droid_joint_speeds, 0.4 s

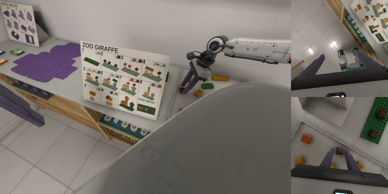R joints 86 101 -101 108 -83 67 -48, 340 -484 37, 15 19 -97, 79 -62 0, 45. L joints 120 39 -87 114 121 -100 78, 346 138 295, 0 0 -100, 0 -100 0, 128. Torso joints 337. Base. Head -37 52. Camera 130 -46 499, 49 -37 -78, -60 -80 0

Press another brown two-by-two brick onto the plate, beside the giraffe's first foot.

[-0.03, -0.02, -0.04, -0.02, -0.01, -0.07, -0.01, 0.65, 0.00, 0.00, 0.00, 0.00, 0.00, 0.00, 0.00, 0.00, 0.000, 0.000, 0.000, 0.000, 0.00, 0.00]
